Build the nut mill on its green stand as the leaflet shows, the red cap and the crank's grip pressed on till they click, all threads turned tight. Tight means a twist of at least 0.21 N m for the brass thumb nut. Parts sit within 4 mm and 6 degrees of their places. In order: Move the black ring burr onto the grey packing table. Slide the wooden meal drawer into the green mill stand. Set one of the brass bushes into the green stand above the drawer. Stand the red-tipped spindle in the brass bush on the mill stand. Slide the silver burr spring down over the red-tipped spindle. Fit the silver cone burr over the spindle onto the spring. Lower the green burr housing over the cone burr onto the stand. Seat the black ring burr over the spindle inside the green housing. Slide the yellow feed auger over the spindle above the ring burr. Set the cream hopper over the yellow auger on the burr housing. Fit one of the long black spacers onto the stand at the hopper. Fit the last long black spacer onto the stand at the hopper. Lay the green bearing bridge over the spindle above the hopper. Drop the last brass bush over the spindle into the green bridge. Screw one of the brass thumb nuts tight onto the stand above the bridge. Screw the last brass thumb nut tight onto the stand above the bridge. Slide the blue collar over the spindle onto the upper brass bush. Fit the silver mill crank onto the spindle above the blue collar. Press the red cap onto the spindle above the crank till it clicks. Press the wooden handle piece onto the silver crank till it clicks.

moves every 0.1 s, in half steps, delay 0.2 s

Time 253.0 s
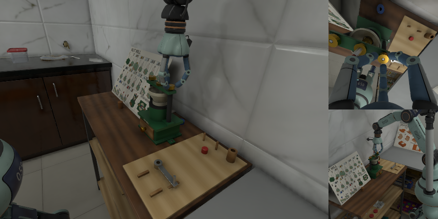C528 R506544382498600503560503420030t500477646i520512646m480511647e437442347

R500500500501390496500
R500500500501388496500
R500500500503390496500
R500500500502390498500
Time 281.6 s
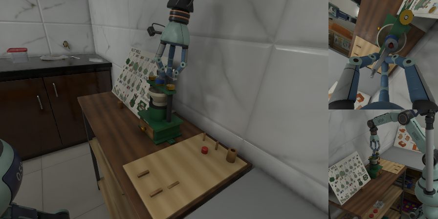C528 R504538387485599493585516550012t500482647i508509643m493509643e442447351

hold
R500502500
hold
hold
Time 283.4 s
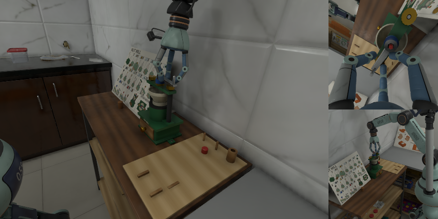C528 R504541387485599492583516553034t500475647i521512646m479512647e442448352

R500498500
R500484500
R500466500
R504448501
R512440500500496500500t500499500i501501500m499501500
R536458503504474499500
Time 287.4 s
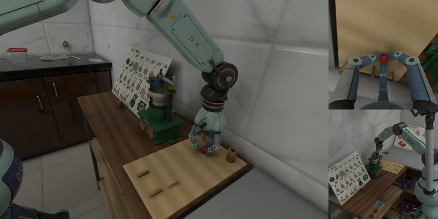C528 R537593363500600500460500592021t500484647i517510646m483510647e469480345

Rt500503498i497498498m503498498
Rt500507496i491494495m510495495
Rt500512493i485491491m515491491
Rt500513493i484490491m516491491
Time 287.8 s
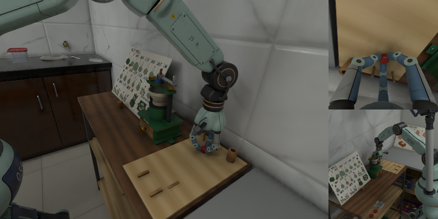C528 R537593363500600500460500592018t500486647i516510646m485509647e469480345

Rm516491491
hold
hold
R500482500
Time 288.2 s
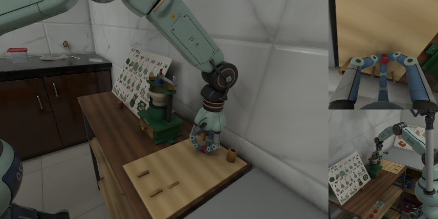C528 R537593363500600500460500592016t500487646i515509646m485508646e469480345

R497460504
R490436520
R483420537
R476412548
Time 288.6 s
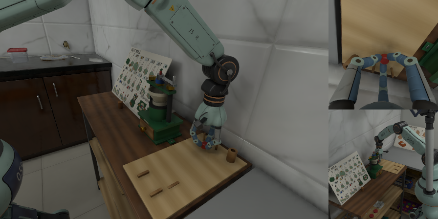C528 R537585365500600500460500592016t500487646i515509646m485508646e466474345

R475408554
R475404556
R475404556
R473404556i484491491m517492490
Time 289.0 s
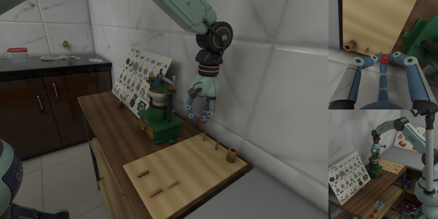C528 R532565376501600500460501592016t500487646i515509646m485508646e458463349

R471404555
R466404548
R459404541
R444414534
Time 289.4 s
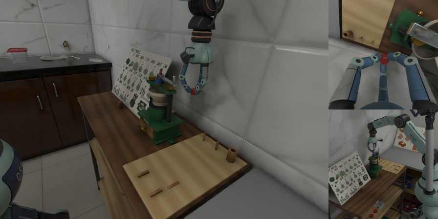C528 R525544387501600499460501592016t500487646i516509646m485509646e450455352

R427428529
R414458524
R413484520
R432498513
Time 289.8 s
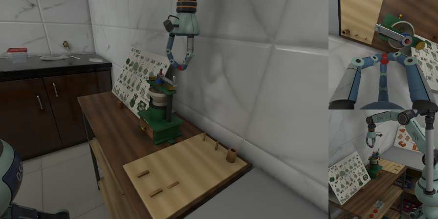C528 R510529394501600500460501592016t500487646i516509646m485509646e438444351

R456500508
R479500502
hold
hold
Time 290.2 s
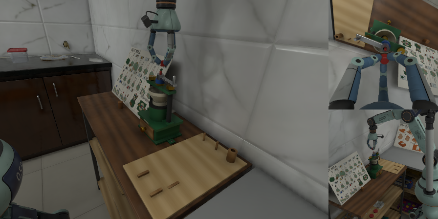C528 R500528396501600500460501592016t500487646i516509646m485509646e431439350

hold
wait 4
Rt500511494i483492491m516493491
hold
hold
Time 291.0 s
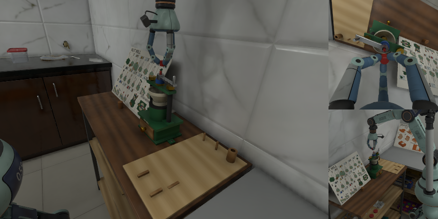C528 R500528396500600500460500592016t500487646i516509646m485509646e431439350

R498502500
R497504495
R495506493502500502500
R495508493
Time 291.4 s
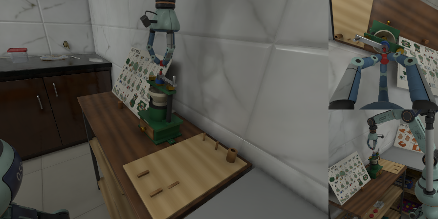C528 R499529396500600500460500592016t500487646i515510646m485509646e431439350

R495508493
R495506493
R497506493
R499508496
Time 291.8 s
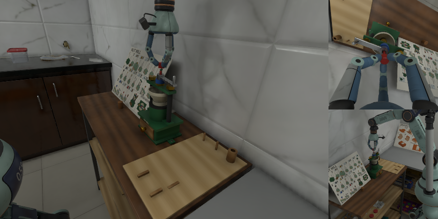C528 R498530394499600500460499592016t500487646i515510646m485509646e430438349

R500508500
R500506500
R500506500
hold
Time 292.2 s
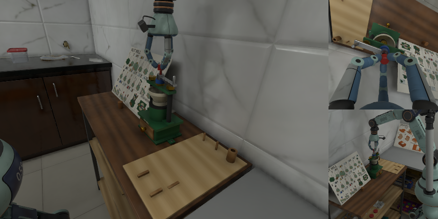C528 R498532394499600500460499592016t500487646i515510646m485509646e431438349

R500506500
R500508500
R500512500
R500512500
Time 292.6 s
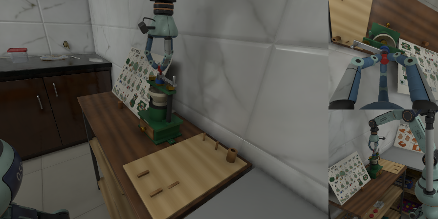C528 R498533394499600500460499592016t500487646i515510646m485509646e431439349

R500510500
Rt500510495m517493490
R500500500
hold
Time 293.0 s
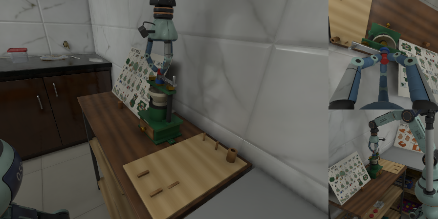C528 R498535394499600500460499592016t500487646i515510646m485509646e431439350

hold
hold
hold
hold
Rt500511495i482490490m518493491
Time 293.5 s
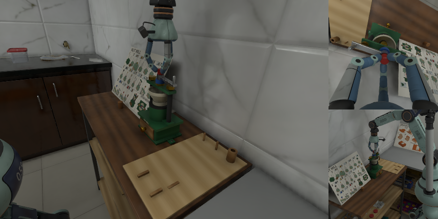C528 R498535394499600500460499592016t500487646i515510646m486509646e431439350

R500504500t500515492i477487485m523489486
R500506500t500516491i476486484m524489485
R500508500
R500510500i476487484
R500510500
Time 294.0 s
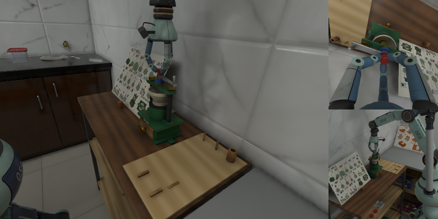C528 R498535394499600500460499592016t500488646i515509646m486509645e431439350

R500510500
R500510500i476489485
R500510500
Rt501515493i475490485m523487486
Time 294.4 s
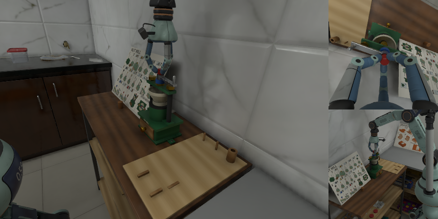C528 R498536394499600501460499592015t500488645i515508645m486510645e432439350

hold
hold
R500508500500500502500
hold
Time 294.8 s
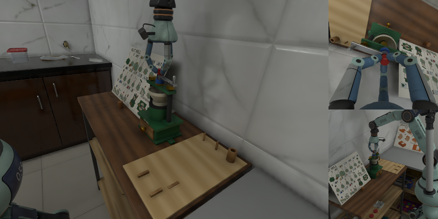C528 R498536394500600501460499592015t500489646i515508645m486510645e432439350

Rt501515492i474490484m524486485
R500512500t501520488i469487478m529483479
R500516500t501520488
R498516500t501520488i469486478
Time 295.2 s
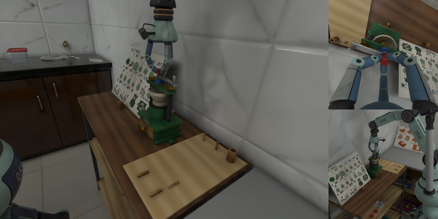C528 R498536394499600501460499592014t500489645i515509645m486509645e432439350

R498516500t501520488i469487479
hold
R500518500
hold
